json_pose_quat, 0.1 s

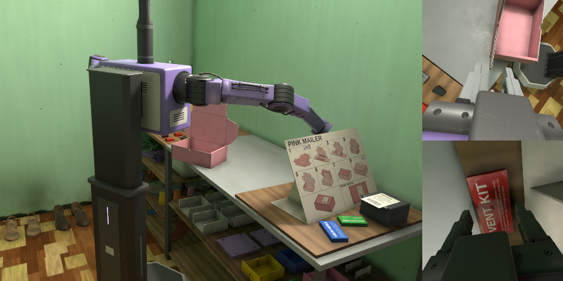R 503 -578 50, -1 0 -100, -44 -90 0, 72. L 519 192 226, 0 -57 -82, -100 0 0, 36. Base. Camera -1010 -976 649, 81 51 -30, 54 -84 4
{"right": {"position": [0.503, -0.578, 0.050], "rotation": [0.001, -0.974, 0.228, 0.003], "gripper": 0.072}, "left": {"position": [0.519, 0.192, 0.226], "rotation": [0.212, 0.676, -0.674, 0.212], "gripper": 0.036}, "base": [0.000, 0.000, 0.000]}

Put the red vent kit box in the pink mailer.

{"right": {"position": [0.502, -0.579, 0.030], "rotation": [0.001, -0.974, 0.228, 0.001]}, "left": {"position": [0.519, 0.193, 0.226]}}
